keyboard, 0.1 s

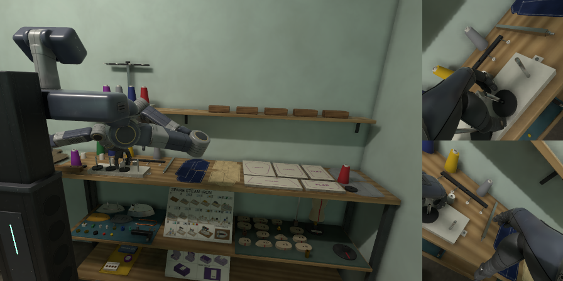R -313 330 1063, 1 100 0, 10 0 100, 96, tips 15 -12 123, 21 106 124, 4 106 125, -13 107 122, -28 104 102. L -476 467 1128, 1 100 1, -43 1 -90, 55, tips 15 -7 125, 24 -77 126, 6 -77 125, -10 -43 56, -22 -41 51. Base. Camera 522, 1 27 96, 100 -3 0

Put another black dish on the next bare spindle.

R> d1 L> a14 r15 s3 q2 z18 index 0 -4 0 middle 0 -3 0 ring 0 1 2 little 0 1 2
